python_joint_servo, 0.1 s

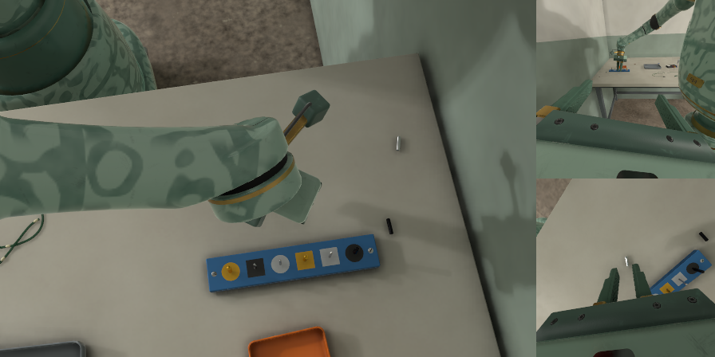R joints 14 75 -34 76 113 -67 -44, 370 -555 46, 15 19 -97, 75 -66 -2, 24. L joints 9 32 -13 108 141 -90 117, 358 108 234, -7 -99 -8, -96 9 -26, 110. Torso joints 392. Camera 325 -744 658, 7 31 -95, 96 -27 -2
right.servo_j([0.240, 1.313, -0.589, 1.328, 1.972, -1.163, -0.765])
right.gripper.move(0.024)
left.servo_j([0.165, 0.553, -0.218, 1.890, 2.460, -1.568, 2.044])
left.gripper.move(0.110)
torso.move(0.392)

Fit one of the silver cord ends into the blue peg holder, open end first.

right.servo_j([0.046, 1.305, -0.441, 1.205, 2.357, -1.049, -1.199])
left.servo_j([0.166, 0.553, -0.219, 1.891, 2.459, -1.568, 2.044])
